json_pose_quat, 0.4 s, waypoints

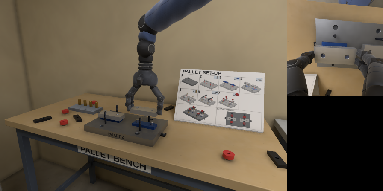R 565 -473 974, 0 0 -100, 28 96 1, 118, tips 0 -71 177, 15 70 178, -15 70 179. Base. Camera -188 -543 1239, 96 10 -26, 10 -99 1
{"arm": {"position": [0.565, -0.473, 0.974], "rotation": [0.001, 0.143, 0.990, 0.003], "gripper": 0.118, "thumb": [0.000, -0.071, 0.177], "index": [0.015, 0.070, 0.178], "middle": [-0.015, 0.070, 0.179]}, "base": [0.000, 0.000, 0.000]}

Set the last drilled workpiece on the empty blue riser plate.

{"arm": {"position": [0.559, -0.474, 0.950], "rotation": [0.000, 0.147, 0.989, 0.001], "gripper": 0.103, "thumb": [0.000, -0.054, 0.178], "index": [0.015, 0.056, 0.179], "middle": [-0.015, 0.057, 0.179]}}
